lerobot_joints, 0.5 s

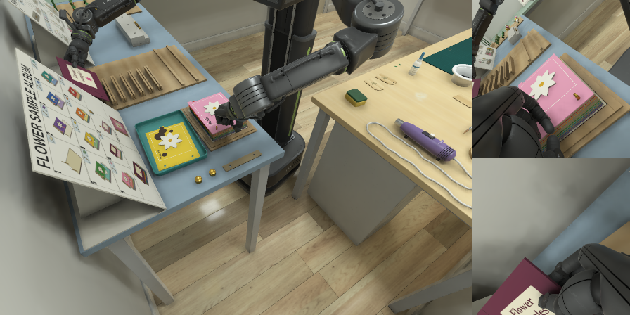R joints 52 40 -54 46 -52 41 -136, 693 -274 901, 31 95 -5, 70 -27 -66, 0, tips 13 36 104, 18 46 105, 5 45 105, -9 35 47, -18 35 43. L joints 72 58 -91 82 122 -67 -89, 482 270 860, 0 0 -100, 18 98 0, 0, tips 14 -33 91, 16 -50 91, 6 -36 59, -8 -34 52, -18 -33 47. Torso joints 725. Base. Camera 845 656 1368, -45 -46 -77, -72 69 1
{"right_j1.pos": 52.1, "right_j2.pos": 39.8, "right_j3.pos": -53.8, "right_j4.pos": 46.2, "right_j5.pos": -52.4, "right_j6.pos": 41.2, "right_j7.pos": -135.7, "right_grip.pos": 0, "right_thumb_x.pos": 12.7, "right_thumb_y.pos": 36.1, "right_thumb_z.pos": 103.8, "right_index_x.pos": 18.4, "right_index_y.pos": 45.6, "right_index_z.pos": 105.0, "right_middle_x.pos": 5.3, "right_middle_y.pos": 45.2, "right_middle_z.pos": 104.6, "right_ring_x.pos": -8.7, "right_ring_y.pos": 35.3, "right_ring_z.pos": 46.8, "right_little_x.pos": -18.2, "right_little_y.pos": 34.7, "right_little_z.pos": 42.5, "left_j1.pos": 71.7, "left_j2.pos": 58.4, "left_j3.pos": -90.5, "left_j4.pos": 82.5, "left_j5.pos": 121.7, "left_j6.pos": -67.4, "left_j7.pos": -89.3, "left_grip.pos": 0, "left_thumb_x.pos": 14.3, "left_thumb_y.pos": -33.1, "left_thumb_z.pos": 90.5, "left_index_x.pos": 15.5, "left_index_y.pos": -49.7, "left_index_z.pos": 91.5, "left_middle_x.pos": 5.6, "left_middle_y.pos": -36.3, "left_middle_z.pos": 58.8, "left_ring_x.pos": -8.1, "left_ring_y.pos": -34.5, "left_ring_z.pos": 51.9, "left_little_x.pos": -17.7, "left_little_y.pos": -33.2, "left_little_z.pos": 47.0, "t1.pos": 725.3, "forward.pos": 0.0, "left.pos": 0.0, "turn_left.pos": 0.0}

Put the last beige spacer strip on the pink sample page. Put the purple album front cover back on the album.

{"right_j1.pos": 52.0, "right_j2.pos": 39.9, "right_j3.pos": -53.7, "right_j4.pos": 46.4, "right_j5.pos": -52.3, "right_j6.pos": 41.1, "right_j7.pos": -135.7, "right_grip.pos": 0, "right_thumb_x.pos": 16.7, "right_thumb_y.pos": 69.1, "right_thumb_z.pos": 83.8, "right_index_x.pos": 16.0, "right_index_y.pos": 27.3, "right_index_z.pos": 95.4, "right_middle_x.pos": 4.2, "right_middle_y.pos": 28.7, "right_middle_z.pos": 94.2, "right_ring_x.pos": -8.9, "right_ring_y.pos": 35.5, "right_ring_z.pos": 46.6, "right_little_x.pos": -17.8, "right_little_y.pos": 34.7, "right_little_z.pos": 42.4, "left_j1.pos": 68.7, "left_j2.pos": 52.8, "left_j3.pos": -87.9, "left_j4.pos": 60.2, "left_j5.pos": 124.4, "left_j6.pos": -76.5, "left_j7.pos": -104.6, "left_grip.pos": 22, "left_thumb_x.pos": 14.0, "left_thumb_y.pos": -18.5, "left_thumb_z.pos": 90.3, "left_index_x.pos": 13.9, "left_index_y.pos": -60.9, "left_index_z.pos": 91.8, "left_middle_x.pos": 5.6, "left_middle_y.pos": -36.3, "left_middle_z.pos": 62.1, "left_ring_x.pos": -8.0, "left_ring_y.pos": -33.3, "left_ring_z.pos": 55.5, "left_little_x.pos": -17.6, "left_little_y.pos": -33.2, "left_little_z.pos": 49.2, "t1.pos": 725.3, "forward.pos": 0.1, "left.pos": 0.0, "turn_left.pos": 0.0}
